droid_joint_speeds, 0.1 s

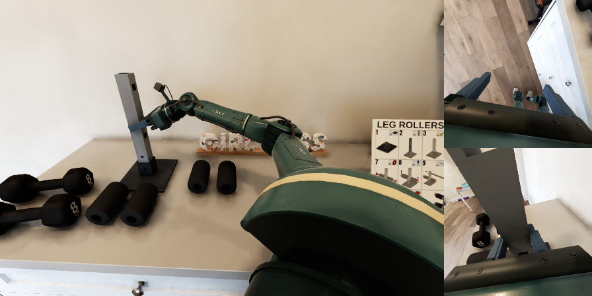R joints 74 63 -64 73 -60 39 -43, 661 -374 216, 78 51 -35, 54 -84 -1, 40. L joints 107 63 -83 121 -86 96 59, 415 251 212, 28 0 -96, 0 -100 0, 110. Torso joints 420. Base. Head -54 30. Camera 83 -74 459, 50 -70 -50, -81 -58 0

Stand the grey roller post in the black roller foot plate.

[-0.21, 0.00, 0.04, 0.00, 0.10, -0.12, -0.18, 0.73, 0.00, 0.01, 0.00, 0.00, 0.00, 0.00, 0.00, 0.00, 0.000, 0.000, 0.000, 0.00, 0.00, 0.00]
